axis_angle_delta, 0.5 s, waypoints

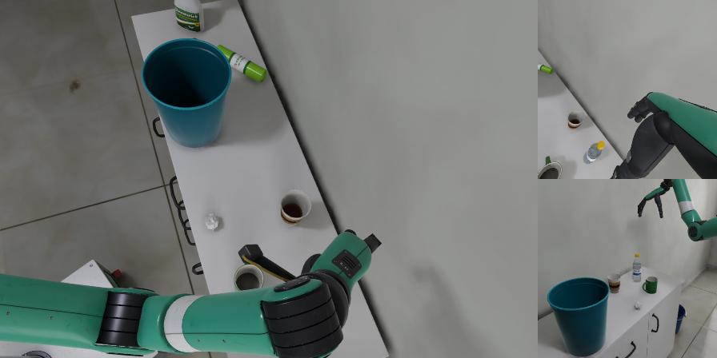R 646 -420 489, 2 0 -100, 100 -1 2, 119, tips 21 -11 153, 30 127 154, 6 130 154. Camera 434 -419 1161, 33 26 -91, 75 -65 9

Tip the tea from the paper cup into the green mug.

position: 4.7 3.9 -10.1; rotation: -0.07 -0.75 -0.66 33.1; gripper: 11.6; thumb: 0.0 0.1 0.0; index: 0.0 -0.1 0.0; middle: 0.0 -0.2 0.0
